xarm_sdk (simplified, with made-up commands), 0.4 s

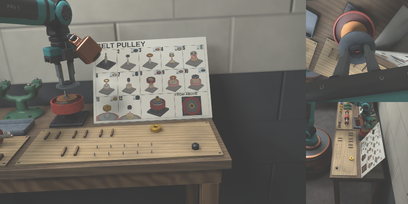R 698 226 149, 0 -1 -100, 100 -7 0, 29. Camera 195 -633 418, 69 63 -36, 66 -75 -5
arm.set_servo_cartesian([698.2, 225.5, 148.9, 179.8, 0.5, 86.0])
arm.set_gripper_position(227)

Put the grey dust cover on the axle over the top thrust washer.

arm.set_servo_cartesian([695.4, 241.2, 141.7, 180.0, 0.1, 86.0])
arm.set_gripper_position(0)
